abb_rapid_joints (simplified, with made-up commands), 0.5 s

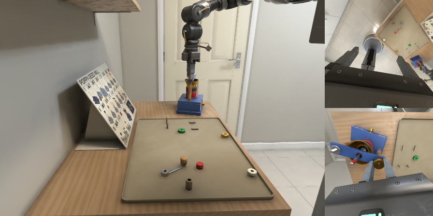R joints 77 106 -98 107 -69 -2 105, 213 -657 1065, 0 0 -100, 26 97 0, 27. L joints 154 -13 -132 87 -26 64 -156, 454 -49 1432, 0 0 -100, 0 -100 0, 110. Torso joints 935. Base. Camera 876 193 1275, -48 -81 -34, -86 51 -1
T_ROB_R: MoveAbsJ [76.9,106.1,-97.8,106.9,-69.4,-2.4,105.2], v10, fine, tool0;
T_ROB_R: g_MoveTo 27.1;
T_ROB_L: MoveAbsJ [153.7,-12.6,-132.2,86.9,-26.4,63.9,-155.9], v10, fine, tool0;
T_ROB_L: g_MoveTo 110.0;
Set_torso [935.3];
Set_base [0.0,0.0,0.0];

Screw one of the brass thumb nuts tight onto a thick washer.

T_ROB_R: MoveAbsJ [79.6,106.2,-99.3,106.7,-70.8,-2.7,160.5], v30, fine, tool0;
T_ROB_R: g_MoveTo 17.4;
T_ROB_L: MoveAbsJ [153.8,-12.7,-132.3,86.7,-26.4,64.1,-156.0], v10, fine, tool0;
Set_torso [934.1];
Set_base [-0.2,0.0,0.0];
